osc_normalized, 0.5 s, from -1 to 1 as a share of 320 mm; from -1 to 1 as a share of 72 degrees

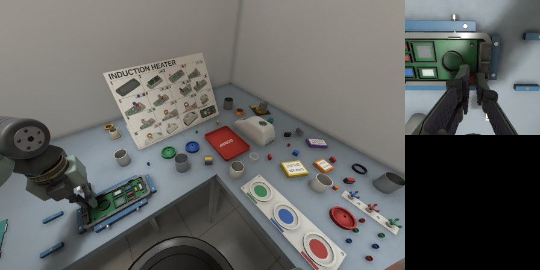R 512 216 45, 0 0 -100, -26 97 0, 9. Base. Camera 234 -27 467, 69 -24 -68, -32 -95 0

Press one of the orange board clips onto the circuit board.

[0.000, 0.000, 0.016, 0.001, 0.000, 0.007, 0.61, 0.000, 0.000, 0.000]
